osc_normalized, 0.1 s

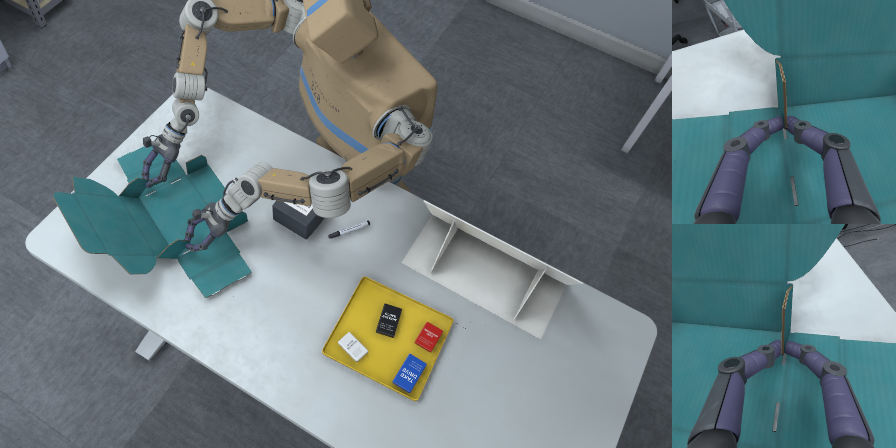R 632 -127 51, 69 18 -70, 13 -98 -12, 0, tips 0 -6 145, 0 7 145. L 626 111 50, 70 -16 -70, -11 -99 12, 0, tips 0 7 145, 0 -6 146. Base. Camera 850 1020 1602, -33 -41 -85, -83 55 5

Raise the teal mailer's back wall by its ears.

[-0.027, 0.001, -0.036, -0.001, 0.091, 0.000, 1.00, 0.000, 0.000, 0.000, 0.000, 0.000, 0.000, -0.028, 0.004, -0.037, 0.006, 0.092, 0.004, 1.00, 0.000, 0.000, 0.000, 0.000, 0.000, 0.000, 0.000, 0.000, 0.000]
